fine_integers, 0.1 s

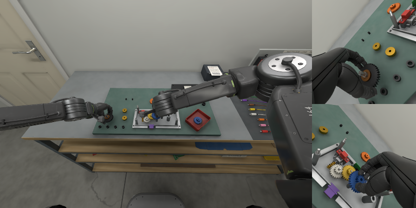R 478 0 88, 0 0 -100, 99 16 0, 14, tips 13 26 104, 20 53 105, 5 53 105, -8 35 50, -18 34 46. L 476 248 61, 0 0 -100, -98 18 0, 51, tips 12 -8 104, 20 -71 105, 5 -71 105, -9 -36 47, -18 -35 43. Base. Head 0 49. Camera 132 2 556, 66 0 -75, 0 -100 0
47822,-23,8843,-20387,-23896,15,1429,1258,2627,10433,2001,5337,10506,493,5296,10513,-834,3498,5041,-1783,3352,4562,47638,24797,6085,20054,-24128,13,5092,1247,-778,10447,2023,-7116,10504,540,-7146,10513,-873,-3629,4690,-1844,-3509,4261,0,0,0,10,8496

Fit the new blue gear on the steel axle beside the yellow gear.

47828,-226,8580,-20385,-23900,14,56,1277,3161,10305,1993,5208,10517,490,5034,10411,-843,3514,5029,-1747,3352,4551,47631,24777,6113,20063,-24142,-11,3581,1298,-1893,10357,1914,-6435,10464,579,-6732,10450,-902,-3570,4665,-1810,-3509,4253,6,9,4,-3,8496
